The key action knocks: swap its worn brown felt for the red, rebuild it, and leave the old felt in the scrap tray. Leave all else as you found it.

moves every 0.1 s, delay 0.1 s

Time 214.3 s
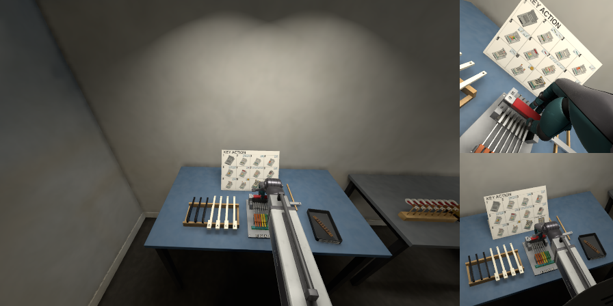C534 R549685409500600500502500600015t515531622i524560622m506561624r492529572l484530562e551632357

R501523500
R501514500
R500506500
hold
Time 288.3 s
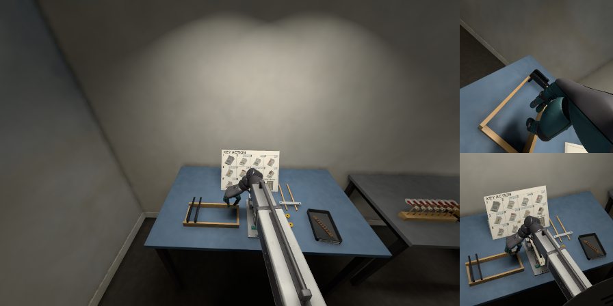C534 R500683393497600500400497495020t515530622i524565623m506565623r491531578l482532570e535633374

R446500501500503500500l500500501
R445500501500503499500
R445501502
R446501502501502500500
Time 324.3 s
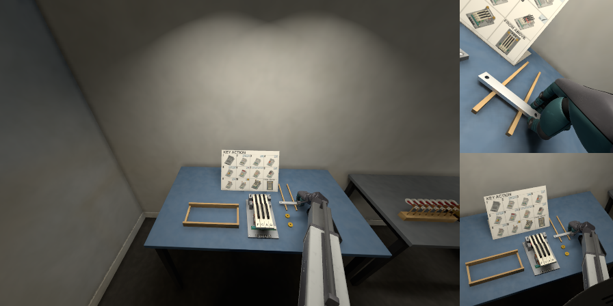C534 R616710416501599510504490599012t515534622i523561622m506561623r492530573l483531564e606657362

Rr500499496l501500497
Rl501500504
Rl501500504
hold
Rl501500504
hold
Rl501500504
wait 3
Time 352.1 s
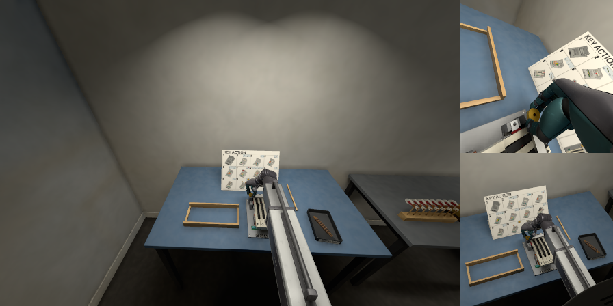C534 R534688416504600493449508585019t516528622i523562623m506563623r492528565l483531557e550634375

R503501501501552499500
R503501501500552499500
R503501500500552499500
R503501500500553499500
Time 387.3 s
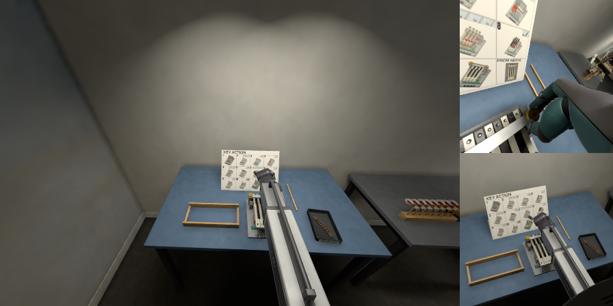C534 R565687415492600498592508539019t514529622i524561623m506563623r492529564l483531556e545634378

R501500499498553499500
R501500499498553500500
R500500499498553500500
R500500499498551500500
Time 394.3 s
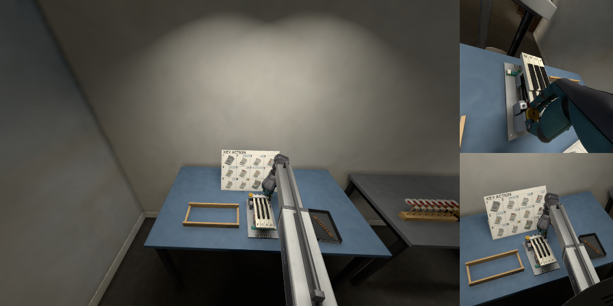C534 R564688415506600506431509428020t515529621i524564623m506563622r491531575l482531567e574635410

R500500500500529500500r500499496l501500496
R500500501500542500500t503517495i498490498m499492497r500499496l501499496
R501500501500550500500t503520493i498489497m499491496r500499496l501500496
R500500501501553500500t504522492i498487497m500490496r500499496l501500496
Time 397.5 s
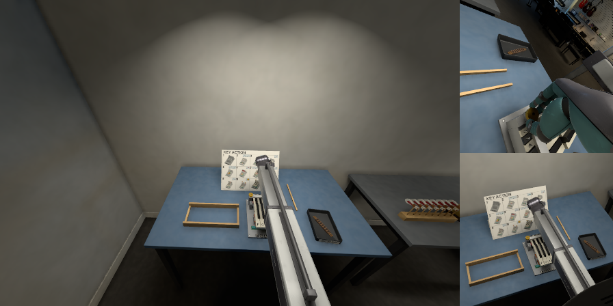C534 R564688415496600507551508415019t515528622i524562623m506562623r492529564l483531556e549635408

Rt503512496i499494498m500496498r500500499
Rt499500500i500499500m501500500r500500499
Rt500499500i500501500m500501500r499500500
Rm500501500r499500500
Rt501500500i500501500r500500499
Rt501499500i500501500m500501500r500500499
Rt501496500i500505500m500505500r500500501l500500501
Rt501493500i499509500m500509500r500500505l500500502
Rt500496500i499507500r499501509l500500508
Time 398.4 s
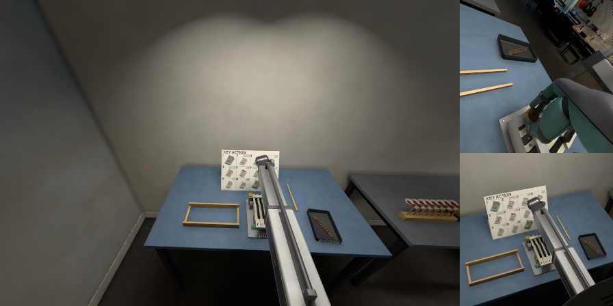C534 R565688415496600507552508415026t515525622i524566623m506565623r492529565l483531557e549635408

Rt500499500m500504500l500499508
Rt500502500r499502508l500501510
Rr500501503l500500505
R501500500500494500500r500501503
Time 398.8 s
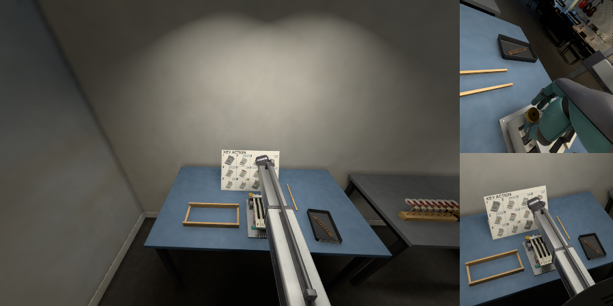C534 R565688415496600507552508415036t515522622i523572623m506573623r491530574l483530565e549635408

R501499501500484500500l500501502
R501499501500471500500l500501502
R501499501500458500500
R501499500501451500500l500501502
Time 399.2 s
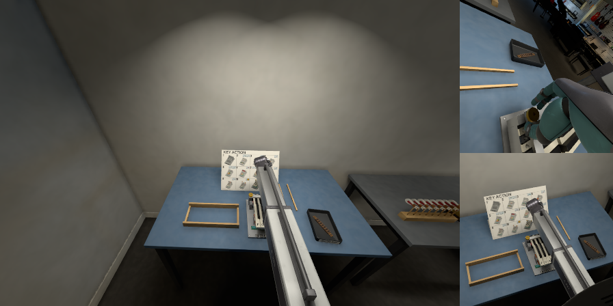C534 R565688415495600506569508428035t515523622i523572623m506573623r491531578l482531568e546635405

R501499501501447500500
R501500501501447500500
R501500501501448500500
R501500501501447500500
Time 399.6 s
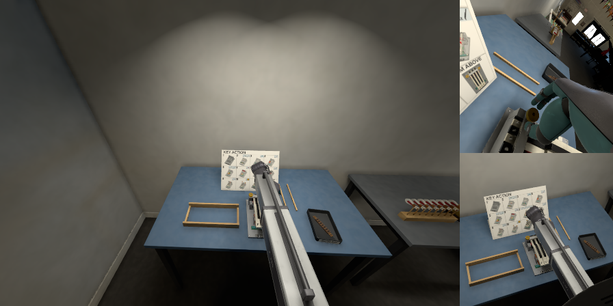C534 R565687415492600500599508494035t515523622i523572623m506573623r491531578l482532570e542634388

R500500501501447500500
R500499501501447500500
R500499501501448501500
R500499500501447501500
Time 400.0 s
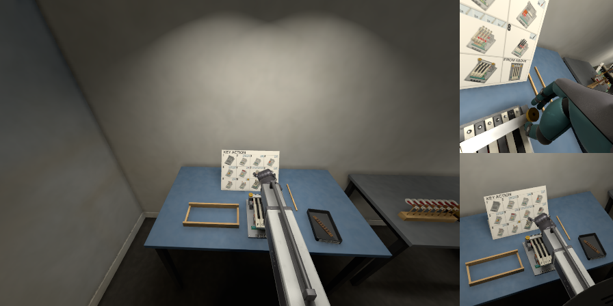C534 R564687415494600494576508564035t515523622i523572623m506573623r491531578l482532570e548634373

R500499500501447501500
R501500501501447501500
R501500501501448502500
R501499501501447502500
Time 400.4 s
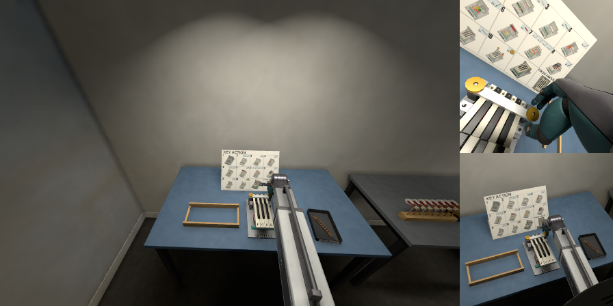C534 R564687415500600491510509599035t515523622i523572623m506573623r491531578l482532570e562634367

R500499501501447502500
R500499501500447502500
R500499500500447502500
R500499500500447502500
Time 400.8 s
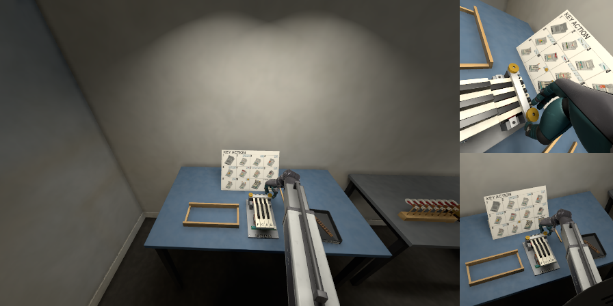C534 R564687415506600494439509579035t515523622i523572623m506573623r491531578l482532570e575634375

R500500500500447501500
R501500500499447501500
R501499500499448501500
R501499500499447501500
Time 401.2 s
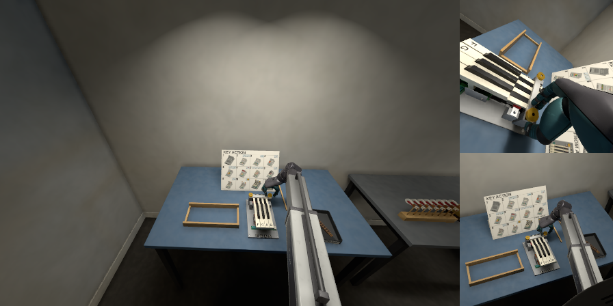C534 R564687415509600500401509514035t515523622i523572623m506573623r491531578l482532570e582634391

R501500500499447500500
R501501500498453500500
R500501500498463500500
R500501500499477500500
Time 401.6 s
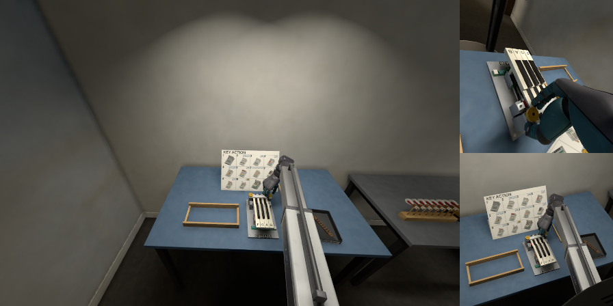C534 R564687415507600506418509444035t515523622i523572623m506573623r491531578l482532570e577634406

R501500500499490500500
R501500500499497500500
hold
hold
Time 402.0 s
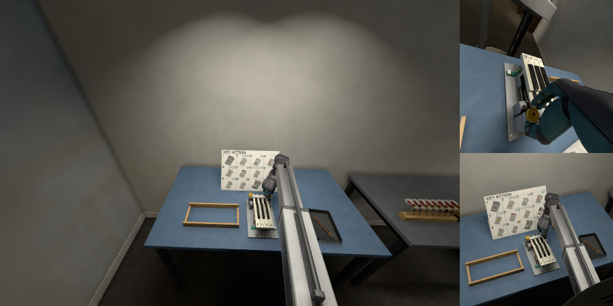C534 R564687415506600506431508428035t515523622i523572623m506573623r491531578l482532570e574635410

R500500501t500504500i500494500m500497500
Rt500505500i500492500m500495500
Rt500505500i500492500m500495500
Rt500505500i500492499m500495500
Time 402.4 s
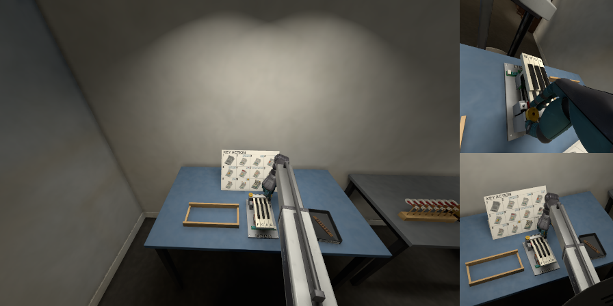C534 R564688415506600506431508428027t515526622i523567623m506569623r491531578l482532570e574635410

Rt500505500i500497500m500495500
Rt500499500m500495500
Rm500497500
Rt501510497i499493499m500497499r500500499
Rt501518494i499490498m500493497r500499496l501500497
Rt502525491i498486497m500489495l502499496
R501500500500506500500t502520493i498488497m500491496r500499496
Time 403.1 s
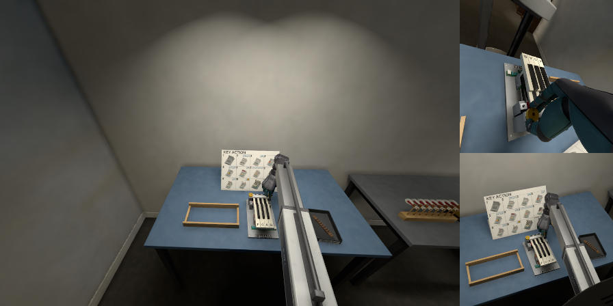C534 R564688415506600506431508428020t515529622i524564623m506564623r491531577l482532568e574635410

R500500500500516500500r500499496l501499496
R500500501500529500500r500499496l501499496
R500500501500542500500t504518494i498491498m499492497r500499496
R500500501500549500500t504519494i498490498r500499496l501500496
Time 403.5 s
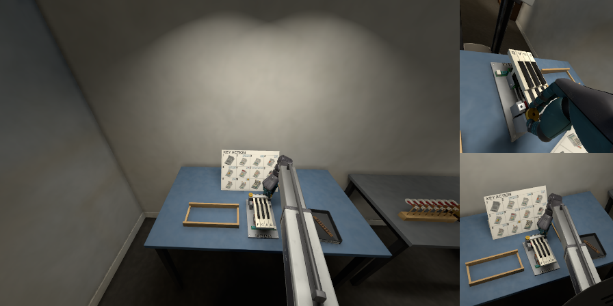C534 R564688415507600504413508452019t514529622i524563623m507564623r491530572l483530563e577635407

R500500502500552500500t504521492i498489497m499491496r500499496
R500500502501553500500t504523491i498488497m500490496r500499496
R500500502501553500500r500499496l500500498
R500500501501553500500m500491496r500500496
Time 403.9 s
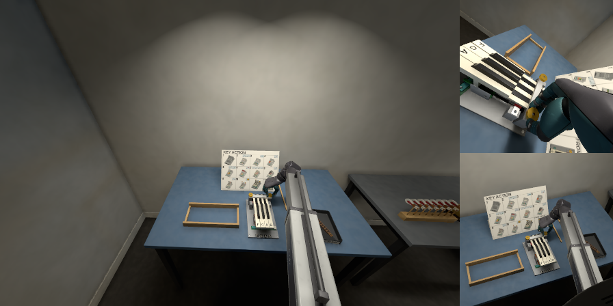C534 R564688415508600497403509524019t515529622i525563623m506563622r492528569l484530559e582635392

R500500501501553500500r500500496l500501498
R501500501501553499500
R501500501501552499500
R501500501501553499500i497487497r500501497
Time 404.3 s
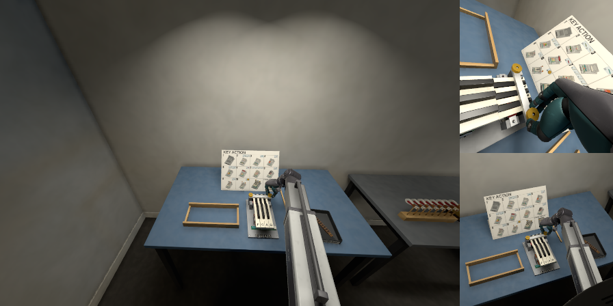C534 R564688415504600492448509585019t515529622i525563623m506563622r492528565l483531556e576634375

R501501501500552499500
R501501501500553499500
R501501500500552499500
R501501500500552498500
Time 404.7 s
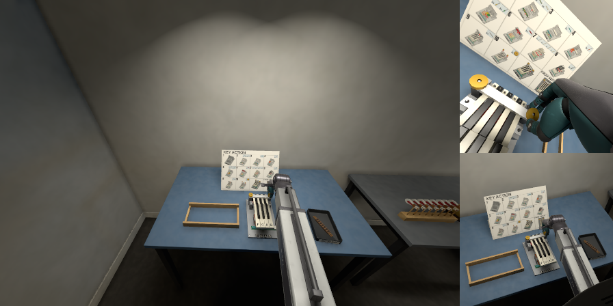C534 R564688415497600492521509597018t515529622i524562623m506563622r492529564l483531556e562634367

R501501500500553498500
R501501500500553498500
R501501500499553499500
R501501500499553499500
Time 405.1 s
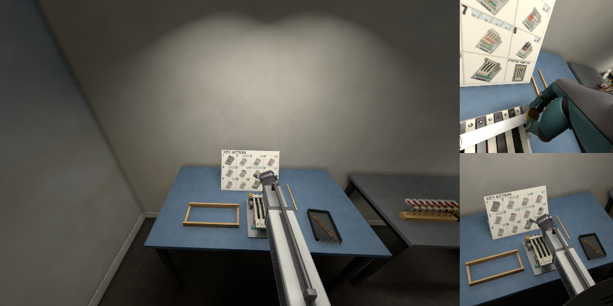C534 R564688415493600497582508556018t514529622i524562623m506563622r492529564l483531556e549634372

R501501500499553499500
R501500499499553499500
R500500499498553499500
R500501500498553500500
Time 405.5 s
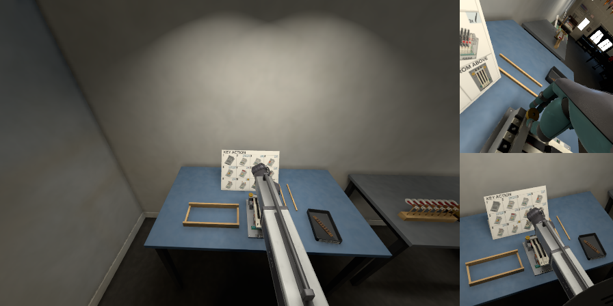C534 R565688415492600503598508483018t515529622i524562623m506563622r492529564l483531556e542635388

R500501500498553500500
R500500500498547500500
R500500500498537500500t505523491m500492497
R500500500499524500500
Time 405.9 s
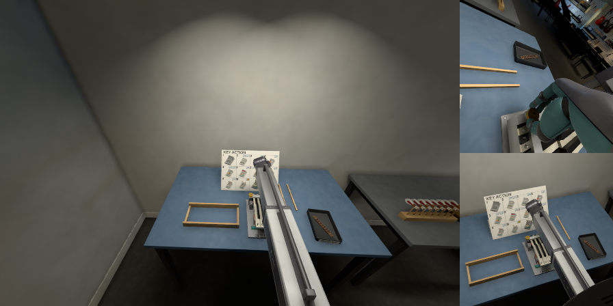C534 R565688415496600507564508423018t514529622i524562623m506563622r492529564l483531556e546635404

hold
hold
hold
hold
hold
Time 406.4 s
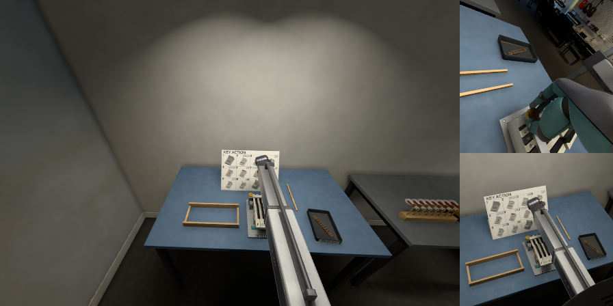C534 R565688415497600507552507415019t515529622i524562623m506563622r492529564l483531556e549635408

Rt502512497i499493499m500496499r500500499
Rt499500500i500499500m500501500r500500501l501500500
R500500500500501500500t500499500i500501500r499500500l499500500
Rr500500499l499500500
Rt500500499i499501500m500501500r500500499l500500501
Rt500499500m500501500l501500500
Rt500496500i500505500m500505500r500500501l501500501
Rt500494500i499510499m500508500r500501507l500500506
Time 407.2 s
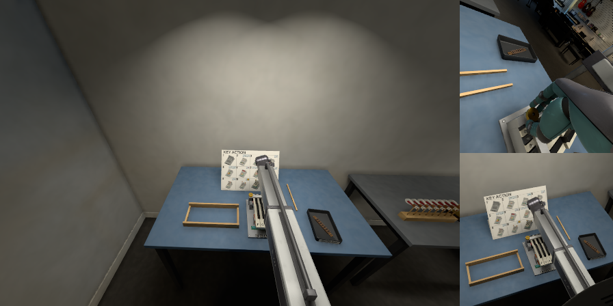C534 R564688415497600507551507414023t515527622i524565623m506565622r492529564l483531556e549635408

Rt500496500m500506500r500501506l500500507
R501500501t500499500i500504499l500500509
Rr499500505l500500504
Ri500498500r499500505l500500505
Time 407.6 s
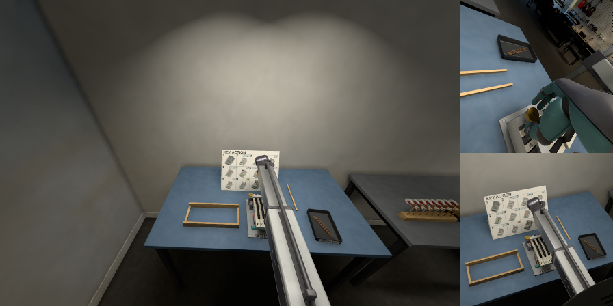C534 R564688415497600507551507414036t514522622i523574622m506572622r492530570l483531563e549635408

R501500500500494501500r499500505l500500505
R501499500500484501500m501500500r500501503
R501499500500471500500r500501502l500501502
R501499501500458500500r500501501l500501502
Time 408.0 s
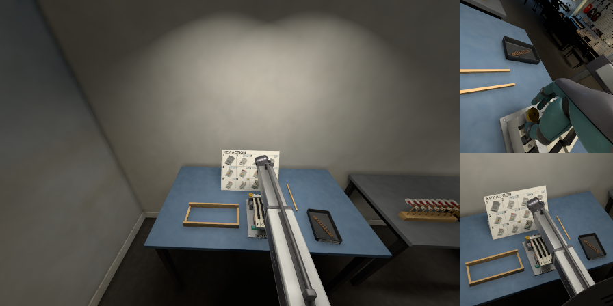C534 R565688415495600506560508420035t515523622i524572623m506572622r491530577l482531568e547635407

R501499501500450500500
R500499501501447500500l500501502
R500500501501447500500
R501500501501448500500
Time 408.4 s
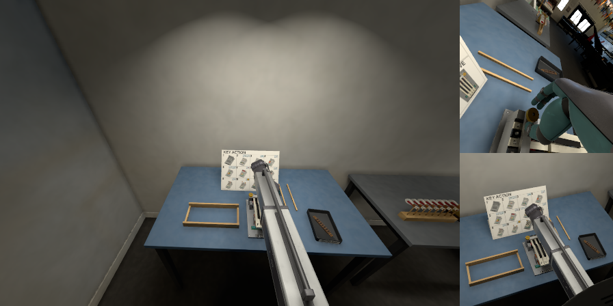C534 R565687415492600502596508475034t515523622i524572623m507572622r491531578l482532570e542634393

R501500501501447500500
R500500501501447500500
R500499501501447500500
R500499501501448501500
